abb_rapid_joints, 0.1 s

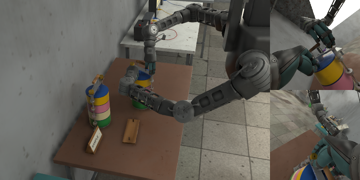R joints 72 64 -80 111 109 -63 -53, 450 -191 276, 1 -1 -100, -3 100 -1, 20, tips 15 30 124, 24 65 125, 6 64 125, -10 40 62. L joints 45 -1 -46 56 108 -59 -83, 539 -188 236, -7 -68 -73, 7 73 -68, 0, tips 15 -46 120, 24 -49 125, 6 -51 126, -10 -41 63. Torso joints 408. Base. Camera 430 1193 1125, 7 -81 -58, -100 -8 -1
T_ROB_R: MoveAbsJ [72.4,64.0,-80.2,111.1,108.7,-62.7,-52.9], vmax, fine, tool0;
T_ROB_R: g_MoveTo 19.5;
T_ROB_R: Set_thumb [14.8,30.0,123.8];
T_ROB_R: Set_index [23.7,64.8,125.0];
T_ROB_R: Set_middle [6.3,64.2,125.0];
T_ROB_R: Set_ring [-9.9,40.2,62.1];
T_ROB_L: MoveAbsJ [45.1,-0.9,-46.3,56.0,108.1,-59.0,-82.9], vmax, fine, tool0;
T_ROB_L: g_MoveTo 0.0;
T_ROB_L: Set_thumb [14.6,-46.0,120.0];
T_ROB_L: Set_index [24.2,-48.9,125.3];
T_ROB_L: Set_middle [6.1,-51.5,126.1];
T_ROB_L: Set_ring [-10.2,-40.9,62.6];
Set_torso [407.7];
Set_base [0.0,0.0,0.0];

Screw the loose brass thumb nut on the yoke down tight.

T_ROB_R: MoveAbsJ [72.1,69.6,-81.4,119.9,94.9,-51.8,-24.7], vmax, fine, tool0;
T_ROB_R: g_MoveTo 4.5;
T_ROB_R: Set_thumb [16.1,44.7,119.2];
T_ROB_R: Set_index [22.4,57.2,123.0];
T_ROB_R: Set_middle [5.9,56.4,122.2];
T_ROB_R: Set_ring [-9.9,40.2,59.4];
T_ROB_L: MoveAbsJ [44.5,-0.9,-46.8,55.4,107.4,-58.8,-83.1], vmax, fine, tool0;
T_ROB_L: Set_thumb [15.2,-41.7,122.0];
T_ROB_L: Set_index [23.0,-44.8,123.6];
T_ROB_L: Set_middle [5.5,-45.0,123.7];
T_ROB_L: Set_ring [-10.2,-40.8,62.0];
Set_torso [406.9];
Set_base [0.0,-0.1,0.0];
